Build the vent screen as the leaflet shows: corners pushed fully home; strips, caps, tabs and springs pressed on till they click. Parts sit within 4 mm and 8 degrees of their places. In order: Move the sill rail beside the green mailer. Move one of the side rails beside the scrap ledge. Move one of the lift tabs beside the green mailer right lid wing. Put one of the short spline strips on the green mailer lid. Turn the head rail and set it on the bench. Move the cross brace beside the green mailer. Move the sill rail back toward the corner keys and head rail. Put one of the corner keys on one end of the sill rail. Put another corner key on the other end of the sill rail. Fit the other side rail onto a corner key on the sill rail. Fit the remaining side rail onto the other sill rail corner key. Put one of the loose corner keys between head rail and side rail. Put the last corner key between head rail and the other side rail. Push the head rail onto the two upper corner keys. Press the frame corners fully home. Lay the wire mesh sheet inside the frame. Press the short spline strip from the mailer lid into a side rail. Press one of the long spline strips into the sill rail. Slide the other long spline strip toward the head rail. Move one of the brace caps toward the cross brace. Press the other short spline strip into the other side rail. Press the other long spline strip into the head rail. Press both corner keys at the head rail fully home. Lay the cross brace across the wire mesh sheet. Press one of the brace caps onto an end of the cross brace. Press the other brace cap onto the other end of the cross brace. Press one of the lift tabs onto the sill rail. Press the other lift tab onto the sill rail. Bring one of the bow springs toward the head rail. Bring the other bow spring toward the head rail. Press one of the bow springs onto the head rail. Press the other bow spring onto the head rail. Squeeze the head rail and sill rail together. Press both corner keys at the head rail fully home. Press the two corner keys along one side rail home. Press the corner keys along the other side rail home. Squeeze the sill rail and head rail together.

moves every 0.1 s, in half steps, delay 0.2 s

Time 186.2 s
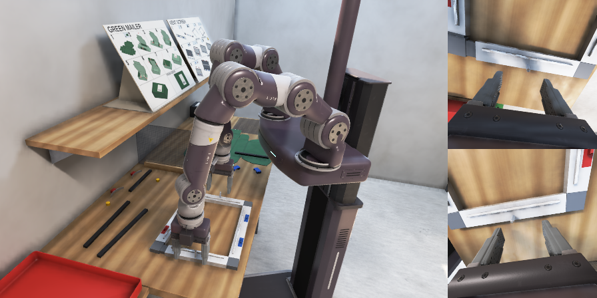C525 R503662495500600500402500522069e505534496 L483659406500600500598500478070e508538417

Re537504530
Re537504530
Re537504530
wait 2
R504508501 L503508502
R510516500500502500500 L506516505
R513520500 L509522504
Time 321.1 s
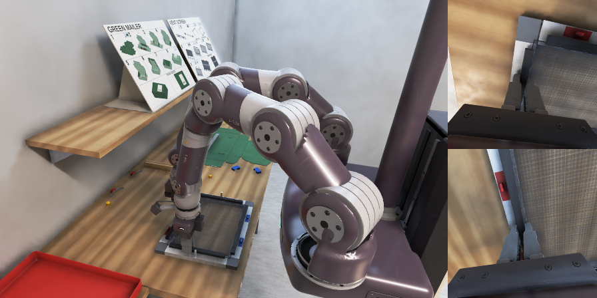C525 R471664456500600499597500476012e505545451 L480662419500600500524500597012e500542399

R503512500500500500500 L502514497
R503516500 L501516498500500503500
R503520500 L501520498
hold
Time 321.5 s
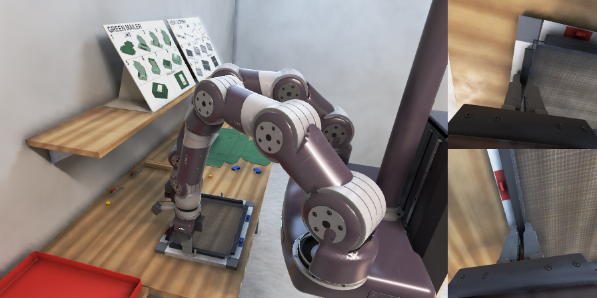C525 R471664456499600500597501476012e504546451 L480663419499600500524500597012e500542399

L501520498500500503500
hold
hold
R501514498 L501512498
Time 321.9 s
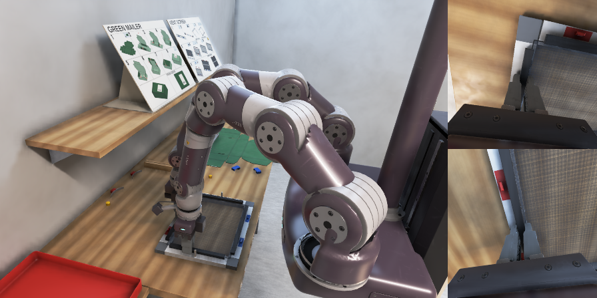C525 R471664456499600500597501476012e504546451 L480663419497600501524500597012e500542400

R501508498 L501508498
R501502498500500500500 L501502498
R501498498500500500512 L502498501500500500512
hold
